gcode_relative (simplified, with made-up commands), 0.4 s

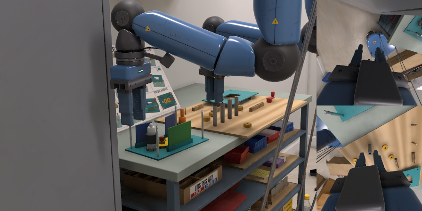R 400 -221 106, 0 1 -100, 92 -38 0, 28. L 370 289 174, 0 0 -100, 0 -100 0, 39. Base. Camera -204 1116 451, 51 -83 -24, -86 -51 -4

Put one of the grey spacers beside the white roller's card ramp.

T1 G91 G1 X-0.1 Y-2.4 Z-2.6
